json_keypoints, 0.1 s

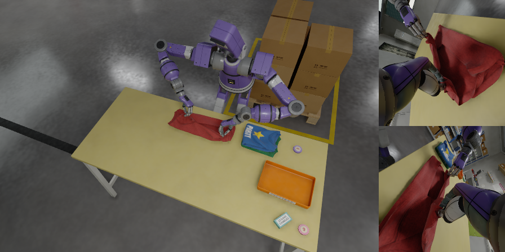R 351 -227 97, 41 -6 -91, 14 99 0, 0, tips 16 45 120, 19 59 125, 4 57 124, -13 53 122. L 395 73 55, 42 0 -91, 0 100 0, 0, tips 14 -46 121, 19 -59 125, 4 -55 124, -13 -51 121. Base. Camera 1332 282 1432, -53 -27 -80, -38 92 -5
{"right": {"points": [300.9, -219.5, 206.1, 349.3, -236.4, 97.1, 352.0, -216.6, 97.1], "thumb": [15.8, 45.2, 120.5], "index": [18.7, 59.4, 125.2], "middle": [4.1, 56.7, 124.4], "ring": [-12.7, 52.8, 121.8]}, "left": {"points": [344.1, 72.8, 163.7, 394.7, 83.3, 54.9, 394.7, 63.3, 54.9], "thumb": [14.0, -45.7, 120.9], "index": [18.6, -58.5, 125.5], "middle": [4.0, -54.8, 123.9], "ring": [-12.9, -51.4, 121.2]}, "base": [0.0, 0.0, 0.000]}

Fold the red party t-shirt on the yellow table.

{"right": {"points": [278.3, -218.3, 191.0, 330.1, -235.9, 83.8, 332.9, -216.1, 83.7], "thumb": [18.5, 64.9, 110.4], "index": [19.6, 39.9, 117.2], "middle": [4.0, 49.6, 121.1], "ring": [-12.7, 52.7, 121.8]}, "left": {"points": [333.0, 73.4, 157.2, 387.0, 83.7, 50.0, 387.0, 63.7, 49.9], "thumb": [18.3, -66.3, 110.7], "index": [19.6, -37.8, 116.5], "middle": [4.8, -47.9, 120.8], "ring": [-12.9, -52.0, 121.3]}, "base": [-0.2, -0.2, 0.000]}
